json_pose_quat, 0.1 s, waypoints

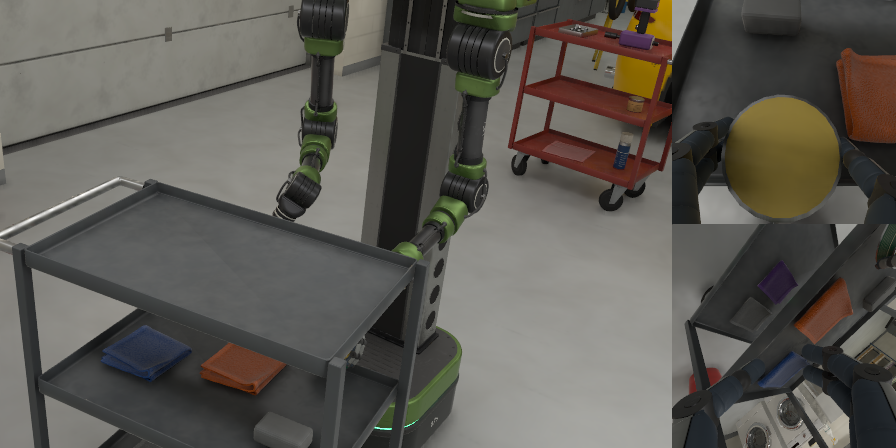R 406 -138 641, 69 15 -71, 35 79 50, 36, tips 0 -27 146, 12 26 147, -12 26 147. L 502 152 580, 62 4 -79, 8 -100 1, 96, tips 0 57 146, 12 -55 147, -12 -57 147. Camera 1776 926 1637, -76 -47 -44, -56 82 8
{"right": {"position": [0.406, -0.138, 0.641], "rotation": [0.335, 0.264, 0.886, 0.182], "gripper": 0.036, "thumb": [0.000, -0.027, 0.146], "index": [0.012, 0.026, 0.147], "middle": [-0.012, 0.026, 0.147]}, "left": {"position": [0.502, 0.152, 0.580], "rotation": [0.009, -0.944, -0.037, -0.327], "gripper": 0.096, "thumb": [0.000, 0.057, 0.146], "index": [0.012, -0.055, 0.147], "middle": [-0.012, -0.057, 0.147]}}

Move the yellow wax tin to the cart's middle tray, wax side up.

{"right": {"position": [0.406, -0.138, 0.642], "rotation": [0.336, 0.271, 0.883, 0.183], "gripper": 0.035}, "left": {"position": [0.554, 0.163, 0.560], "rotation": [0.011, -0.944, -0.038, -0.327], "gripper": 0.081, "thumb": [0.000, 0.041, 0.146], "index": [0.012, -0.044, 0.148], "middle": [-0.012, -0.042, 0.147]}}
